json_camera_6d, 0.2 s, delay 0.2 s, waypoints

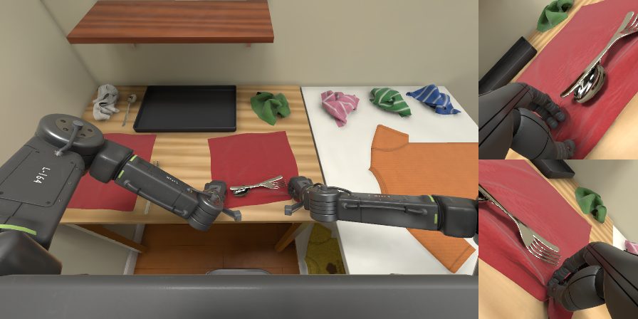R 178 117 685, 0 52 85, -11 -85 52, 0, tips 15 40 102, 18 48 105, 3 41 102, -10 42 102, -23 44 92. L -58 129 680, 2 51 86, -9 86 -51, 25, tips 13 -22 104, 18 -60 106, 3 -60 105, -11 -60 103, -23 -62 92. Base. Head 0 57. Camera 1503, 0 -54 -84
{"right": {"position": [0.178, 0.117, 0.685], "rotation": [-0.994, 0.090, -0.061, -0.109, -0.847, 0.520], "gripper": 0.000, "thumb": [0.015, 0.040, 0.102], "index": [0.018, 0.048, 0.105], "middle": [0.003, 0.041, 0.102], "ring": [-0.010, 0.042, 0.102], "little": [-0.023, 0.044, 0.092]}, "left": {"position": [-0.058, 0.129, 0.680], "rotation": [0.996, 0.064, -0.063, -0.088, 0.856, -0.509], "gripper": 0.025, "thumb": [0.013, -0.022, 0.104], "index": [0.018, -0.060, 0.106], "middle": [0.003, -0.060, 0.105], "ring": [-0.011, -0.060, 0.103], "little": [-0.023, -0.062, 0.092]}, "base": [0.000, 0.000, 0.000], "head": [-0.001, 0.999]}

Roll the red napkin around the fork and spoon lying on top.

{"right": {"position": [0.178, 0.116, 0.685], "rotation": [-0.994, 0.093, -0.058, -0.109, -0.853, 0.511], "gripper": 0.000, "thumb": [0.017, 0.067, 0.085], "index": [0.016, 0.030, 0.097], "middle": [0.004, 0.039, 0.101], "ring": [-0.010, 0.042, 0.102], "little": [-0.023, 0.043, 0.092]}, "left": {"position": [-0.058, 0.131, 0.681], "rotation": [0.997, 0.049, -0.066, -0.076, 0.857, -0.510], "gripper": 0.000, "thumb": [0.015, -0.044, 0.096], "index": [0.017, -0.046, 0.101], "middle": [0.003, -0.053, 0.103], "ring": [-0.011, -0.053, 0.103], "little": [-0.023, -0.055, 0.092]}, "base": [0.000, 0.000, 0.000], "head": [-0.001, 0.998]}
